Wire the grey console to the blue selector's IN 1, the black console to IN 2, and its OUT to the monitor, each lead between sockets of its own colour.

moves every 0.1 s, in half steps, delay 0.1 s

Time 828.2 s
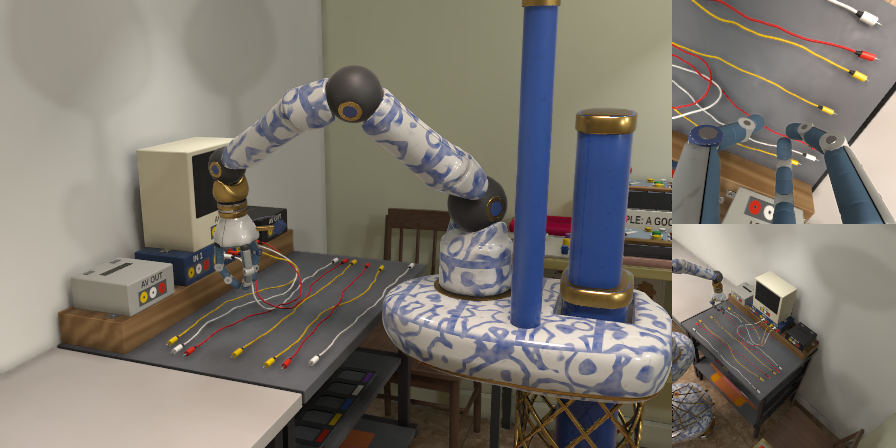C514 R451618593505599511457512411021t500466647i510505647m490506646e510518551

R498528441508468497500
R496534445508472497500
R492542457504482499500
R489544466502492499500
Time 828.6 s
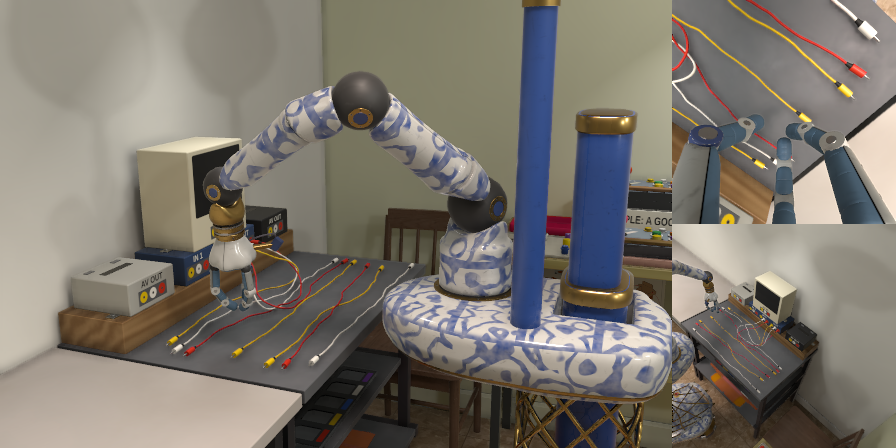C514 R450626581504598517476517404021t500466647i510505647m490506646e511521544

R490538475500498500500
R492530481e490522485
R496516491
hold
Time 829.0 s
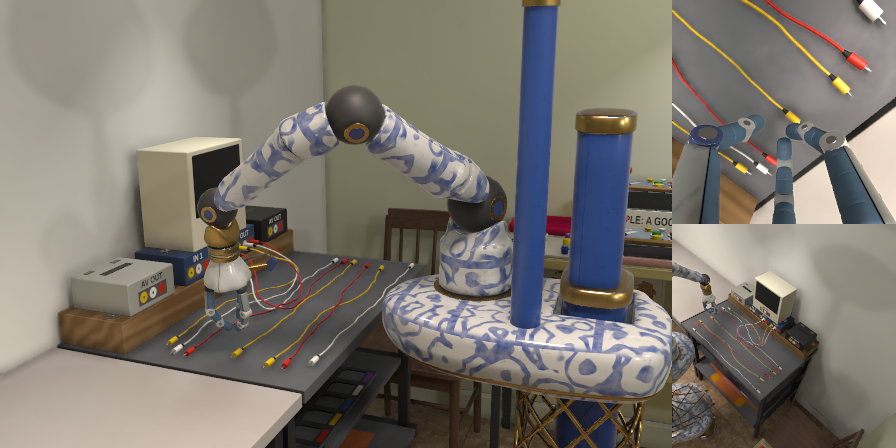C514 R448633577504598517477518404021t500466647i510505647m490506646e508526541

hold
hold
hold
R506512508500504500500
R511526516500508500500
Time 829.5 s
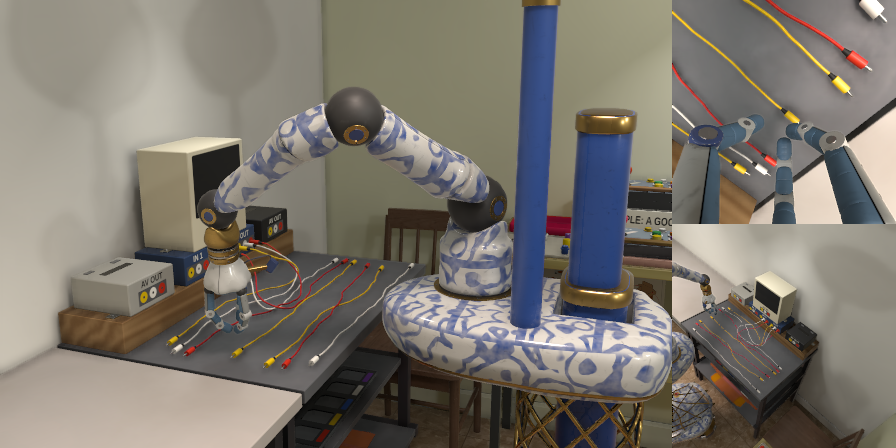C514 R448633577504598517476517404021t500466647i510505647m490506646e508527541

R511534519500508500500
R511536519500508500500
R508534512500506500500
R505528507
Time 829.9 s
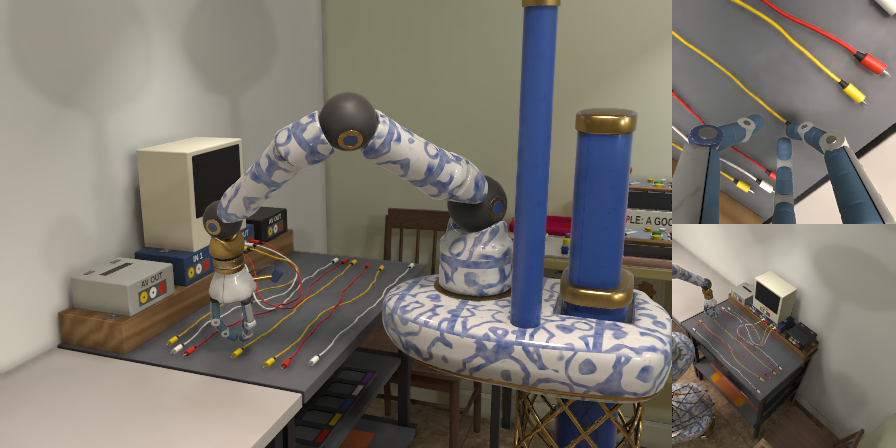C514 R451641581505598517471517406021t500466647i510505647m490506646e505530543

R504524502
R500518500
R500508500
hold
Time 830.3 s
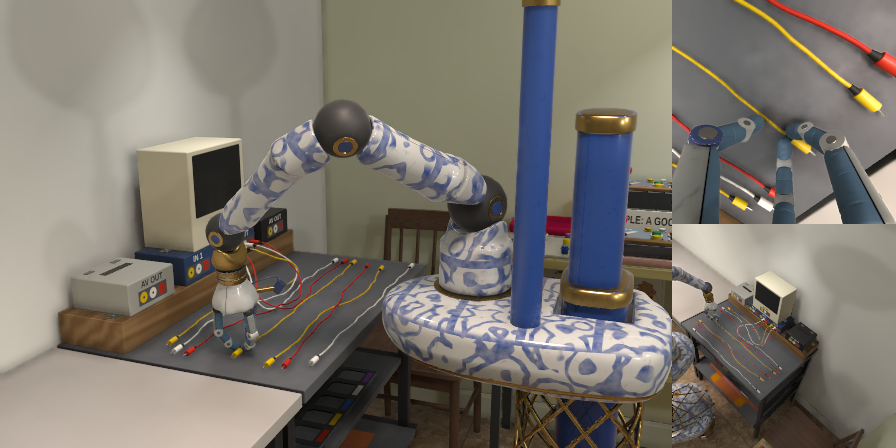C514 R451645582505598517470517406021t500466647i510505646m490505646e504532543

R500502500i501502501m499501501
Rm499502501
Ri502503501m498502501
Ri502504501m498503501
Ri492497496m508496496
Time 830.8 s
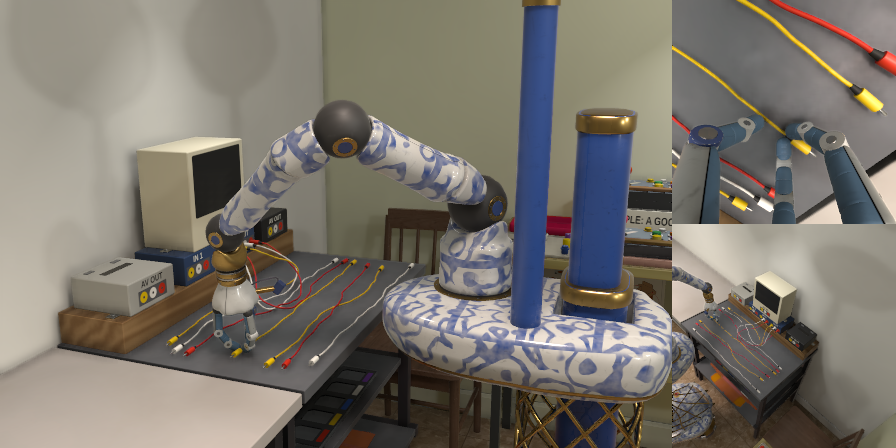C514 R451645582505598517470517406021t500466647i510505646m490506646e504532543

Ri486493492m513493492
Ri487493492
Ri490496494m510496494
Ri492500496m509500496
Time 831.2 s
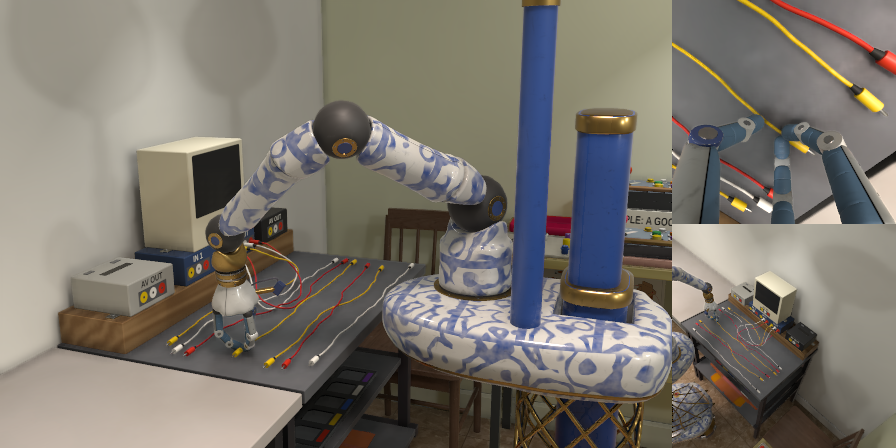C514 R451645582505598517470517406016t500466647i507501644m493501644e503532543

Rm508501497
hold
hold
hold
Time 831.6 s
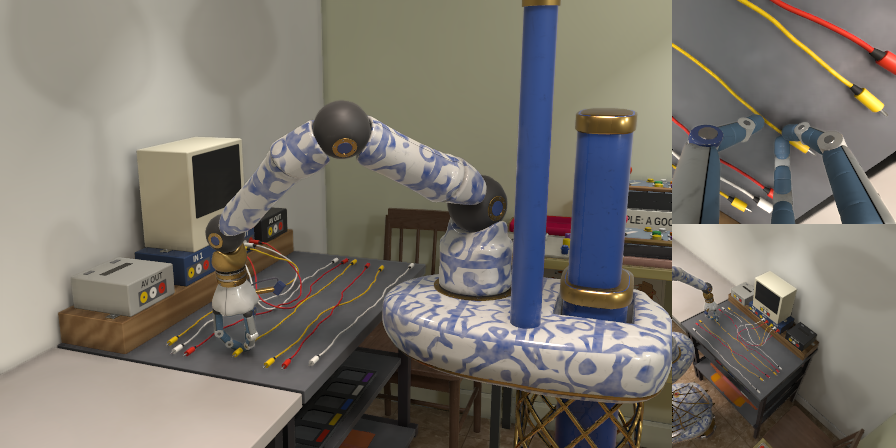C514 R451645582505598517470517406017t500466647i507502644m493502645e503532543

hold
R500480500
R501458502500502500500e517480496
R502442511499512503500e519472499
R502436520498522504500e518468509
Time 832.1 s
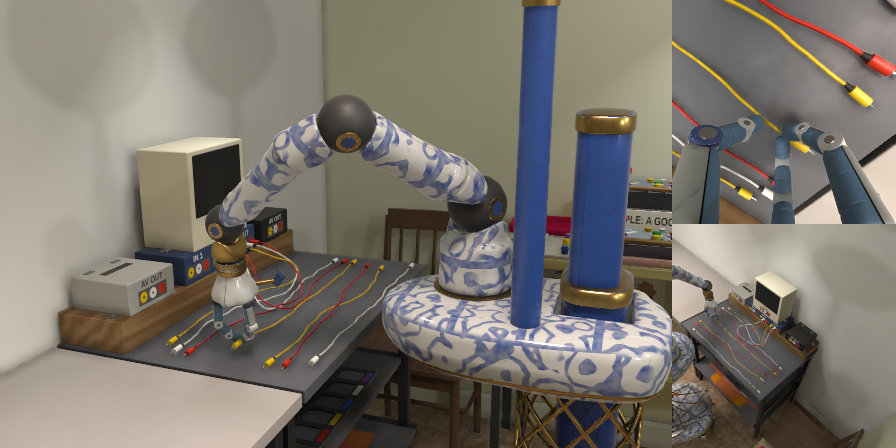C514 R451637583505599516466517407017t500466647i507502644m493502645e506528543

R503438532496530505500e515470514
R503444539497534507500
R502450542499534506500
R502452542499534506500
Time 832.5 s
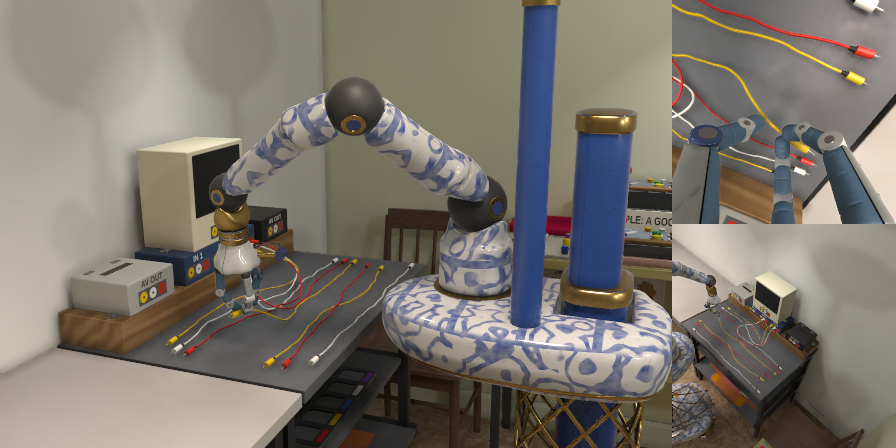C514 R452625591504599513444513418017t500466647i507502644m493502645e509521546

R502454542497536507500
R504458541497536507500
R503462544500534507500
R502464545502534506500e501496509
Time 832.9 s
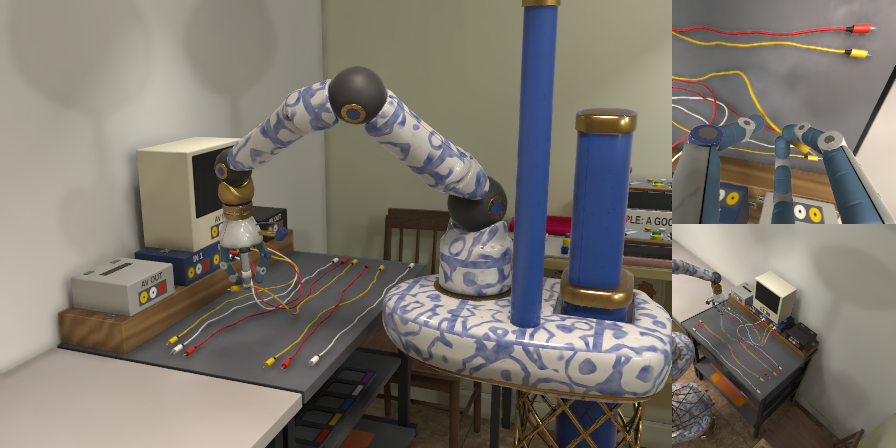C514 R452615600502599511424508436017t500466647i507502644m493502645e511518550

R503468547502534506500e498500508
R503472547502534506500e495498511
R502476549502534506500e492500513
R504482551503534508500e490504514
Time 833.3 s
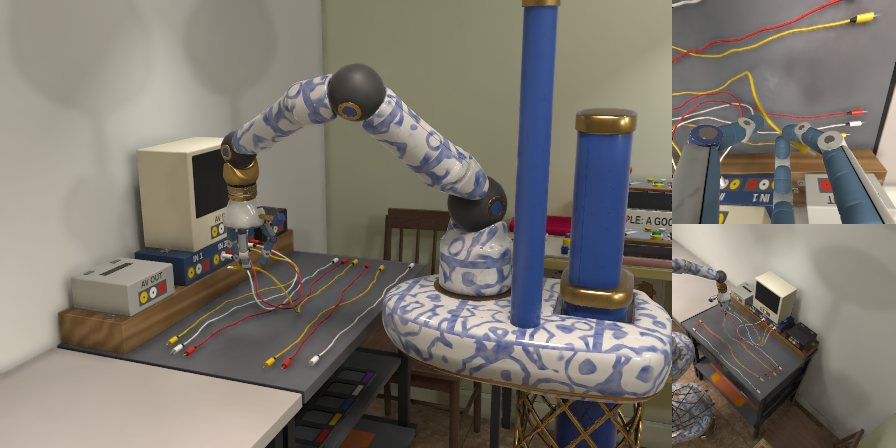C514 R452609611500599512409505459017t500466647i507502644m493502645e509517553

R503488554503536508500
R501492555503536508500
R500500556505534507500
R501506555506534505500
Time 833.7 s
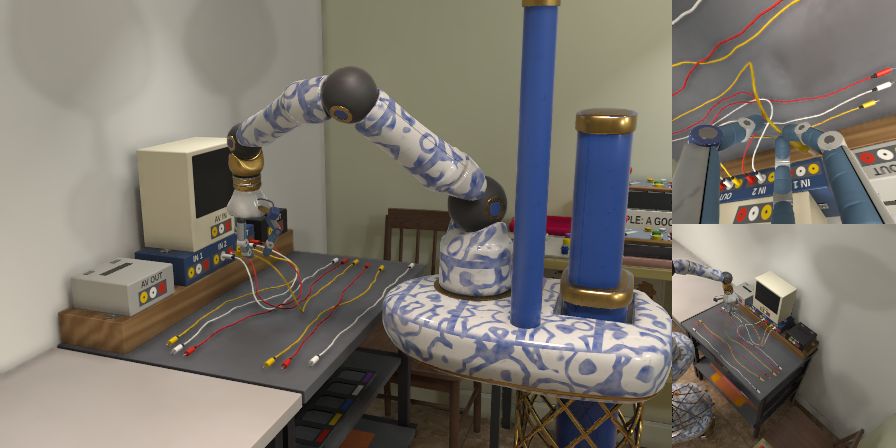C514 R453607623498599514401500485017t500466647i507502644m493502645e506519557

R503512557506534505500
R501516558505534507500e472530519
R499520559505534507500
R498524560506534505500
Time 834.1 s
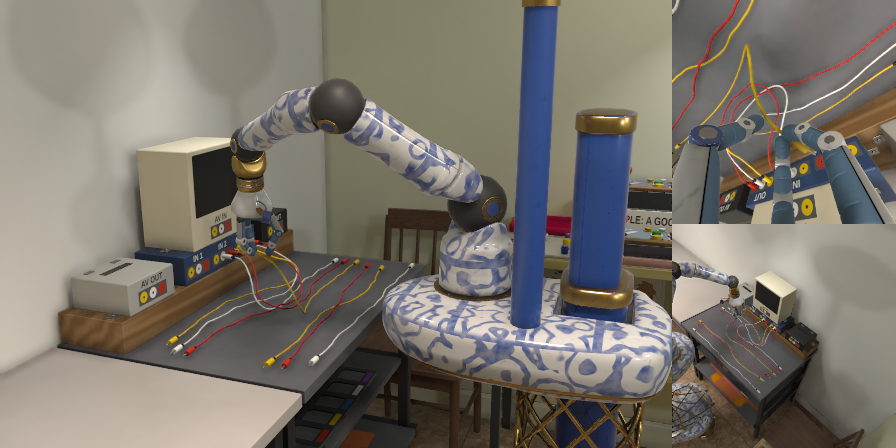C514 R453611636498598518401496511017t500466647i507502644m493502645e500526562

R492526562508534504500
R485530563507532503500
R475534559504522502500
R466538553502512503500
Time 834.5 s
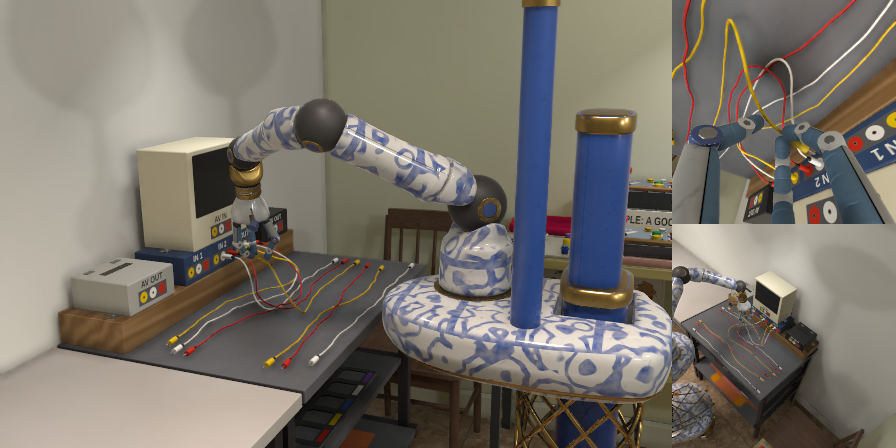C514 R449618649501597522406494533017t500466647i507502644m493502645e493535571

R460534540e475548541
R458528524
R466522514
R475516510
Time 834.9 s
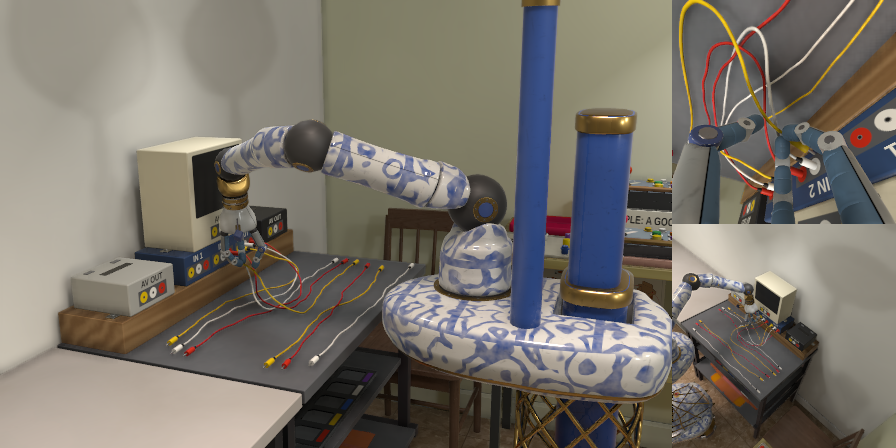C514 R441624656501597523407493535017t500466647i507502644m493502645e488545579

R486508505
hold
hold
hold
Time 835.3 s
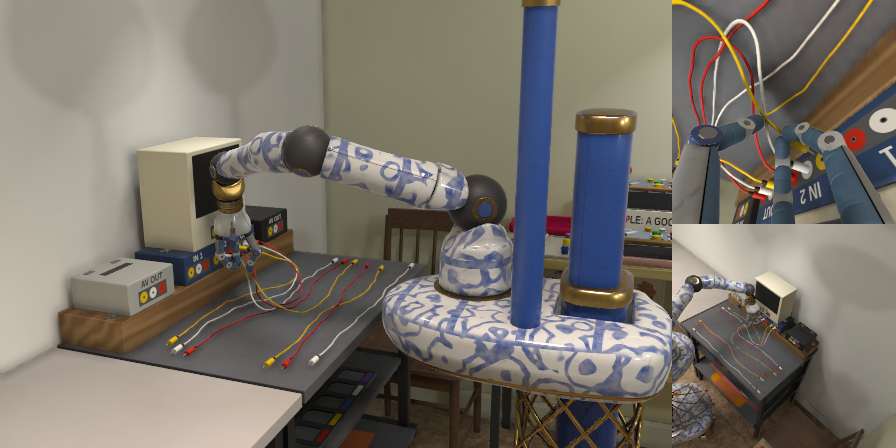C514 R439626656501597523407492535017t500466647i507502644m493502645e488546580

hold
hold
hold
hold
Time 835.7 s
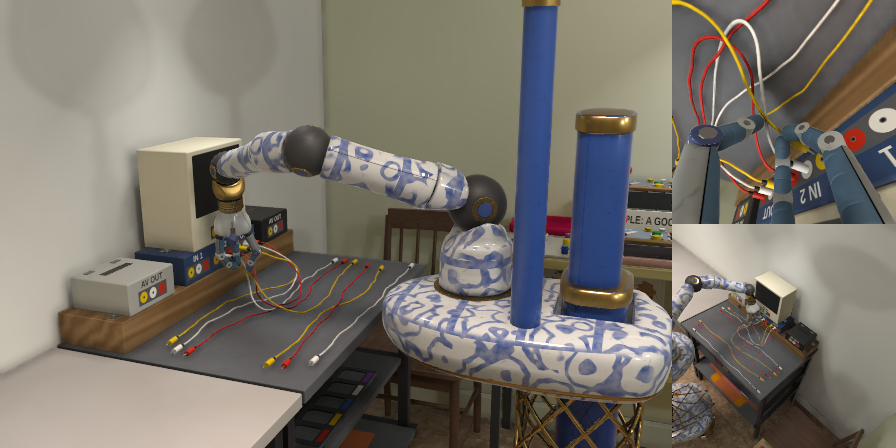C514 R439626656500597523407492535017t500466647i507502644m493502645e488546580

R496500505497500499500
R491498508494500502500
R488498511
R488500508
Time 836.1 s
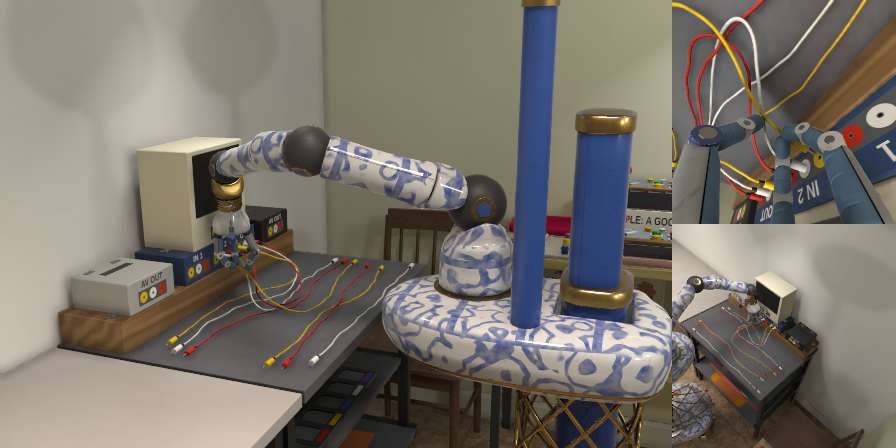C514 R437625658500598520407492535017t500466647i507502644m493502645e488547584

R491500504
R494500502
hold
R497498502
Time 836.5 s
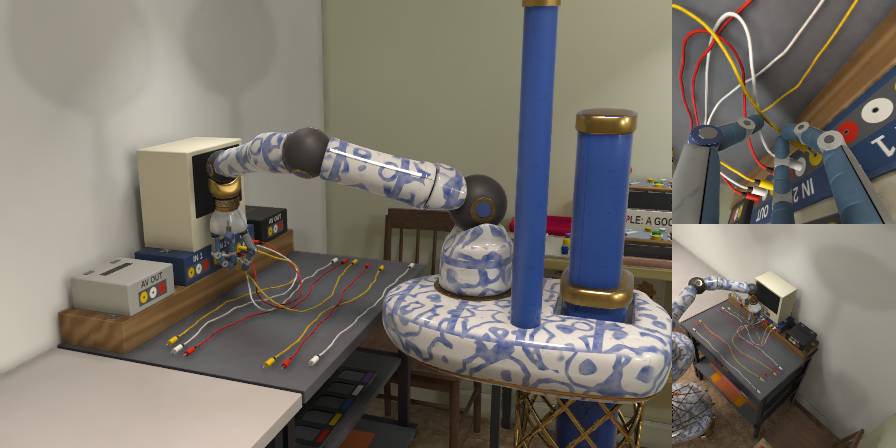C514 R436626658500598520407493536016t500466647i508501644m493501644e488548585

hold
hold
hold
R503500498
R508500494
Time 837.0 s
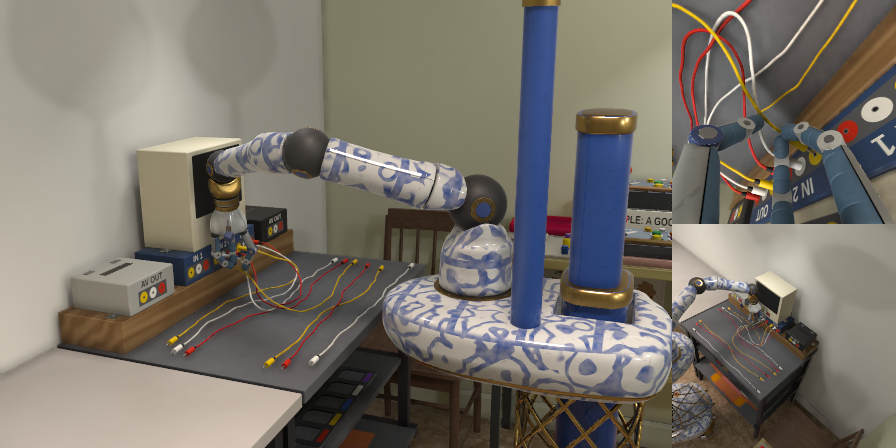C514 R436626659500598520407493536016t500466647i508501644m493501644e488547585

R511498495
R509498496
hold
hold
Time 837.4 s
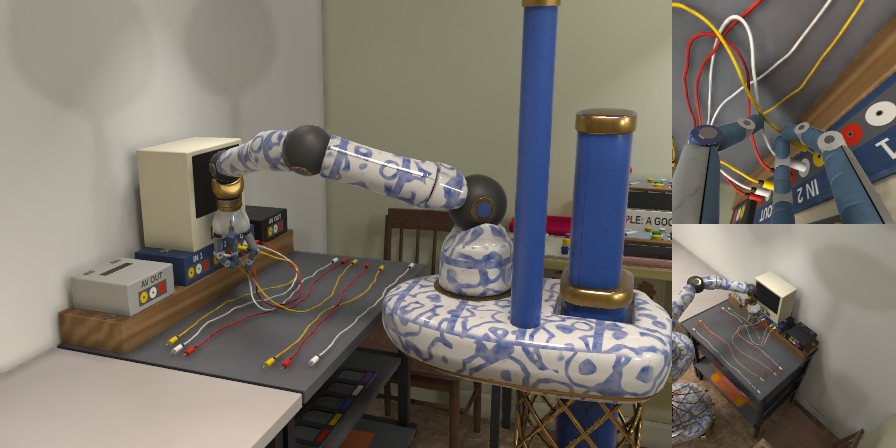C514 R438625658500598520407492535016t500466647i507502644m493502645e488546583

hold
hold
hold
R500498500498500501500
R496496501497498502500
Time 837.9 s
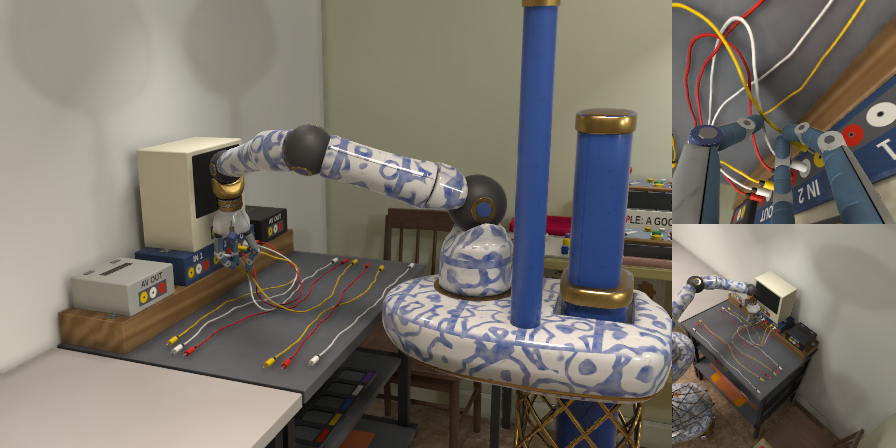C514 R438625657499598520407492535016t500466647i507502644m493502645e488546583

R492496503497498502500
R491498504
R492500503
R494500502
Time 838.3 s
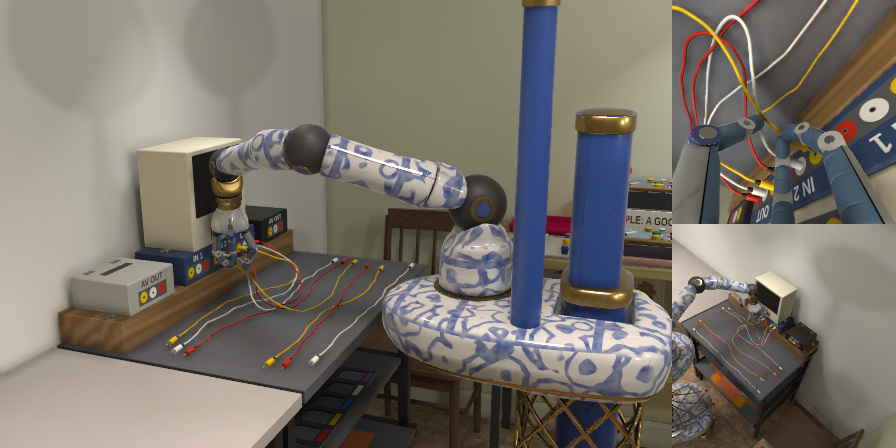C514 R436625658498598518407492535016t500466647i507502644m493502645e488546585

R497500502
hold
hold
hold
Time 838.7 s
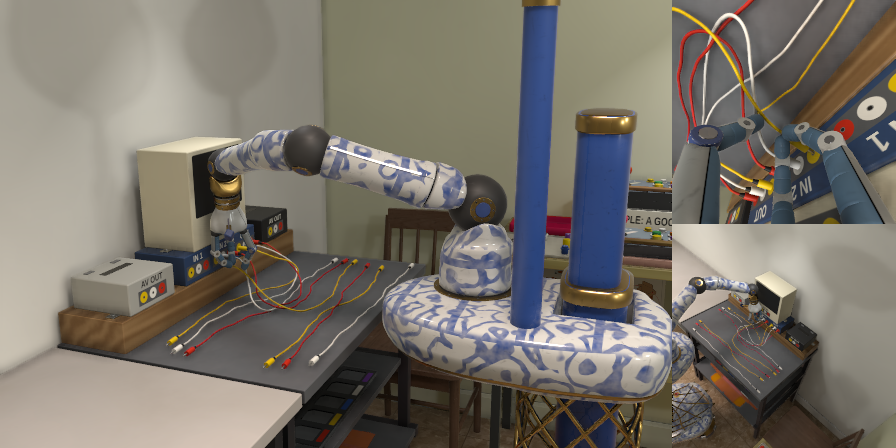C514 R436625658498598518407492535016t500466647i507502644m493502645e488547586

hold
R498496501498500504500
R498494504496500508500
R498494504497498509500
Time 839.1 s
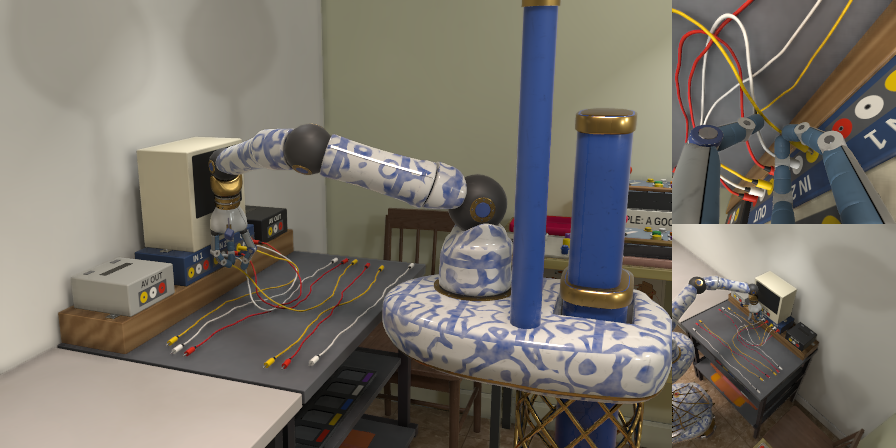C514 R436624659495598517407490535016t500466647i507502644m493502644e489545587

R498496501496498508500
R497498499498500504500
hold
hold
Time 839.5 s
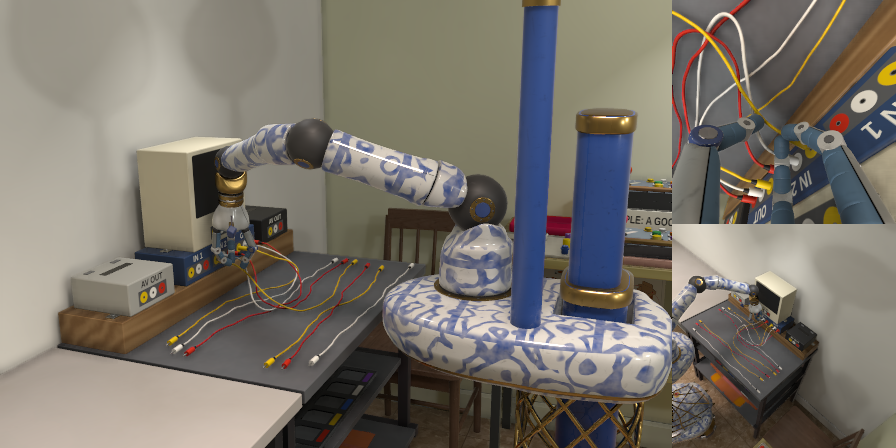C514 R435624659492599515407487535016t500466647i507501644m493501644e489544587

hold
hold
R497496502499500506500
R495496503498498511500e503490501
R491496504499498520500
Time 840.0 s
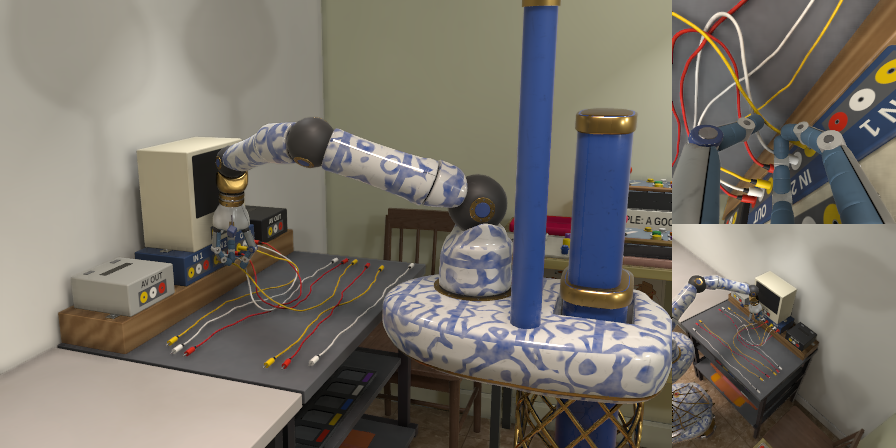C514 R435623659488598514407484534016t500466647i507500644m493500644e490542587

R487498506504498527500
R485498506509498530500
R486502505511498526500
R489504505507500514500
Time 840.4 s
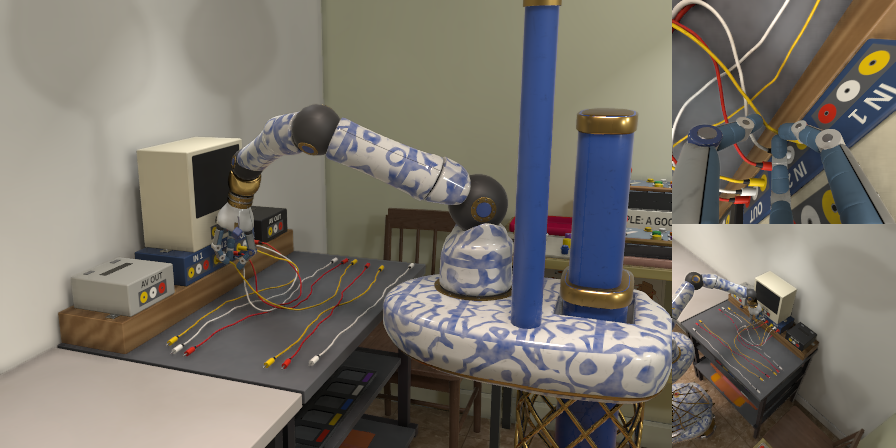C514 R433623660469593518412464532018t500464647i508497643m493497643e493535585

R492502503m507506499
R496502501499500498500
R502500499497500492500
R503500498494500485500
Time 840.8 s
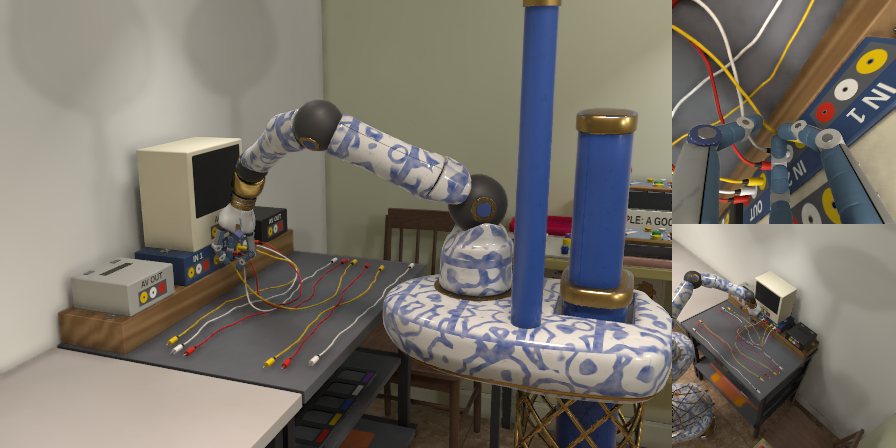C514 R433623660470594518412466532017t500465647i508498643m493498643e493535584

R505500497492500481500m507503498
R504500499495500486500
hold
hold
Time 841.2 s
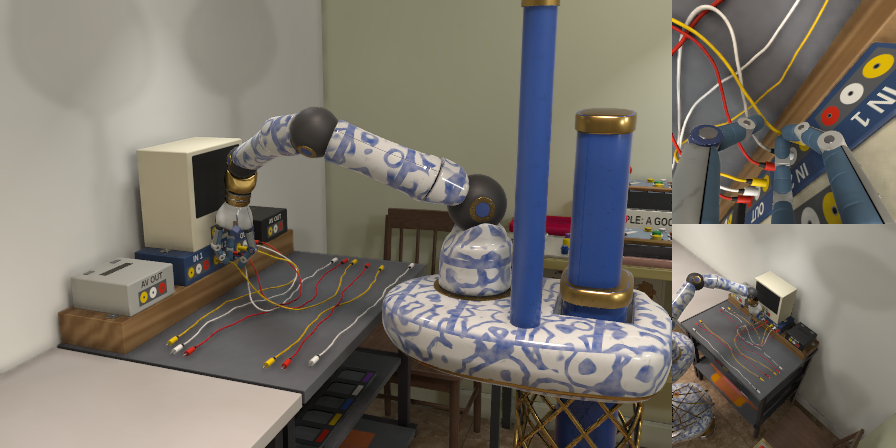C514 R434623659479597515409475533016t500466647i507502644m493502645e491538586

hold
Ri500501499m500501499
Ri506503500m494503500
Ri506504500
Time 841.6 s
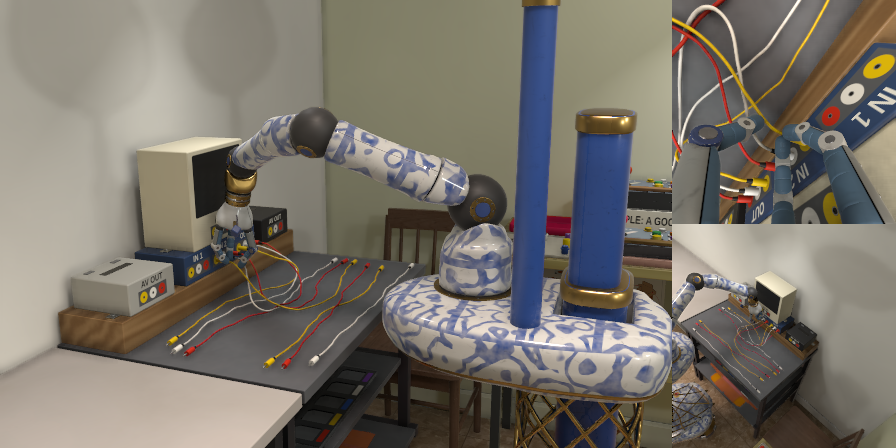C514 R434623659479597515409475533019t500466647i509503644m492503644e491538586

Ri506504500m494504500
Ri502502501m498502501
Ri498500502m501501502
Ri496499502m503500502
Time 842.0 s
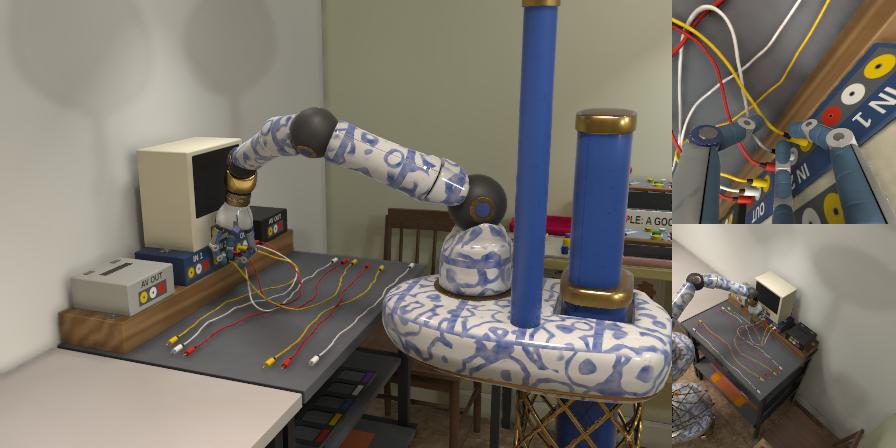C514 R434623659479597515409475533026t500466647i514506645m487506645e491538586

hold
Ri498500500
Ri497500500
Ri496500500m503499500
Ri495500499m503499499
R502498499i495500499m504499499
R515480494i495501498m504499498e505486487
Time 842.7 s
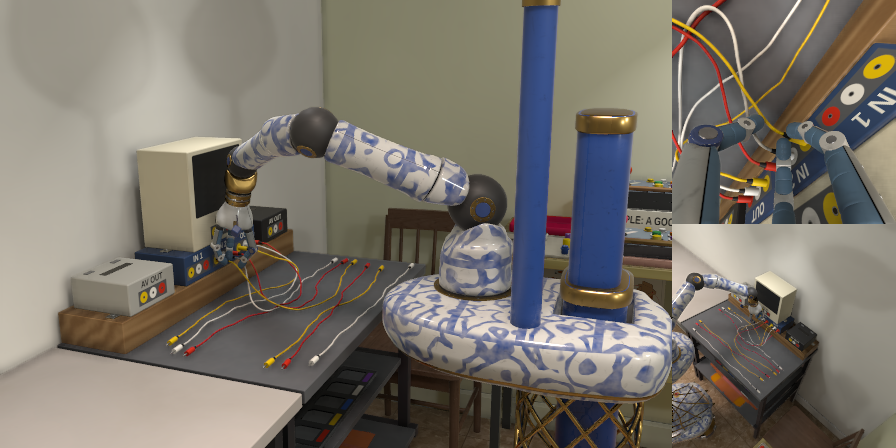C514 R434623659479597515409475533022t500466647i510506647m489506647e492538586

R534462496500504500500i495501497m505499497e514470481
R554458511496516498500i499500499m501500499e516468491
R568464531495526493500i502500501m498501501e511480505
R557478533494524492500i503499501
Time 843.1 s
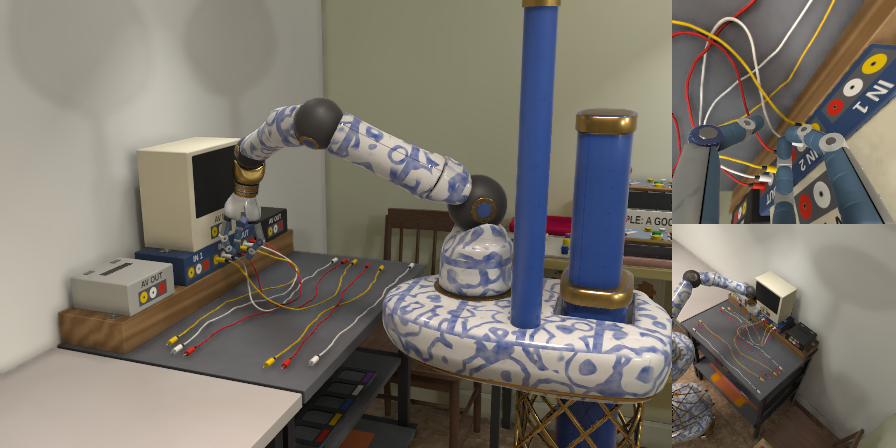C514 R443615661481597515412477541019t500466647i507506645m492505645e494532584

R527490515497514495500
R505498504
Rm499500500
R501500502500500500500
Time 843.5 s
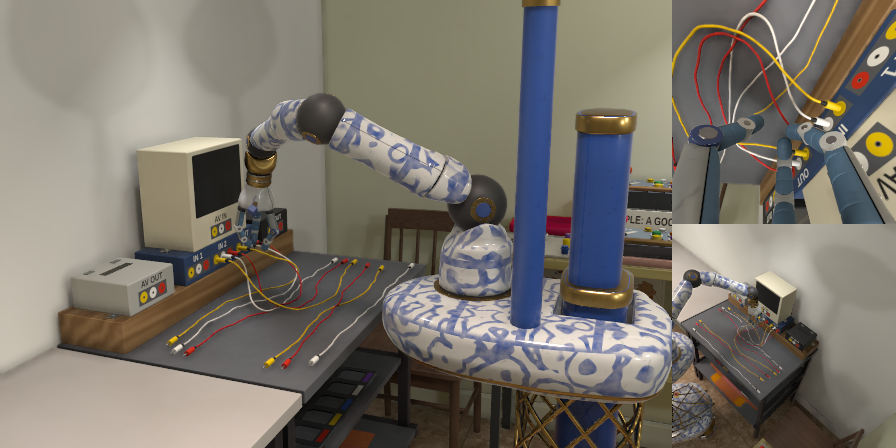C514 R449613664486598515415480549021t500466647i509505646m491506646e495532585

R516496509499506498500
R535494519498516497500
R553492531495524496500
R564490541494530495500
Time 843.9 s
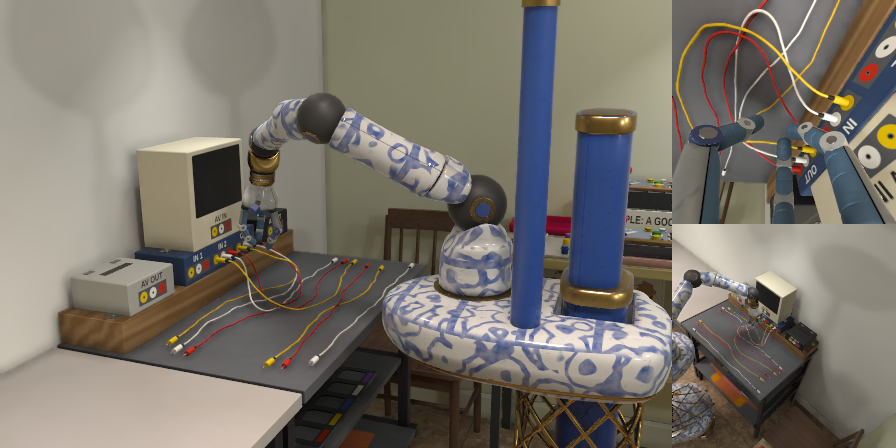C514 R454613667488598515419482556021t500466647i510505646m490506646e495531587

R570492542493534493500
R570494542491536494500e499510534
R567496541491536494500
R564500541491536494500
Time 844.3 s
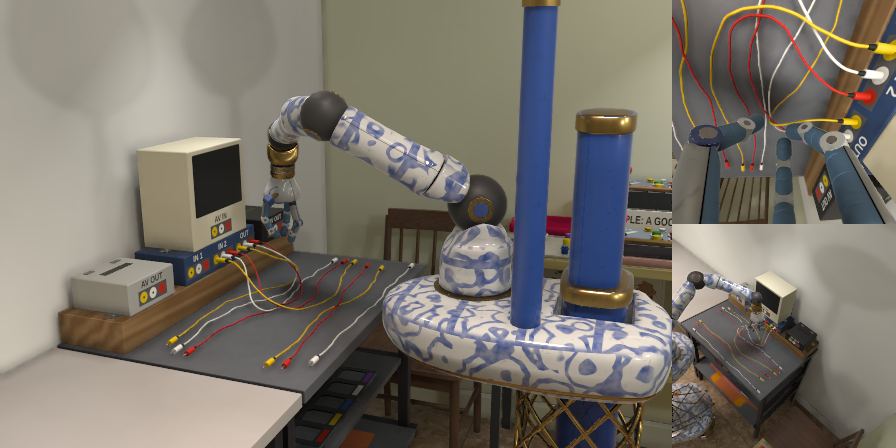C514 R470611676496599511436489576021t500466647i510505646m490506646e496532595

R563502539489536495500
R562502540491536497500
R562506540491536497500
R561508538491534497500e509520552
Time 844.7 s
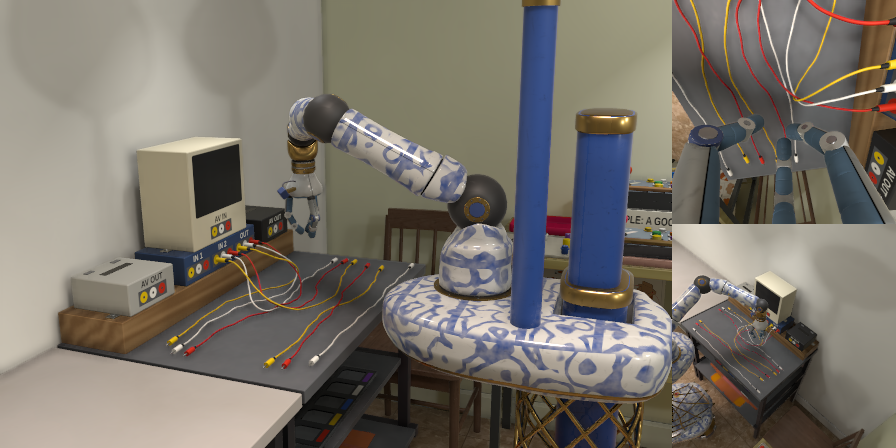C514 R484612685501600504459497591021t500466647i510505646m490506646e498534606

R562510540489534498500e513522554
R562510540490536500500e518520558
R564512541490536500500
R564514541490536500500
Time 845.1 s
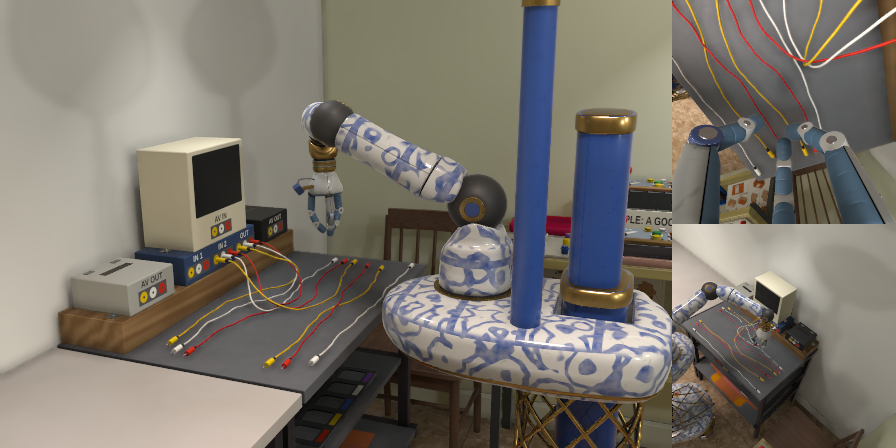C514 R498614694502600495486505599021t500466647i510505646m490506646e502539619

R566518542491534501500
R566522547489534502500
R566528549491534504500
R561534550492532503500e544540567
